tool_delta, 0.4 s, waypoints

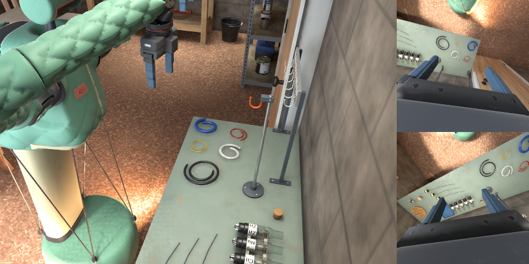R -87 438 817, 0 100 -1, 41 1 91, 85. L -27 358 1204, 0 100 0, 21 0 98, 110. Camera 973, 2 61 79, 100 -3 0

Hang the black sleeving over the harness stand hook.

R506552574499501541490 L500500500500500500500
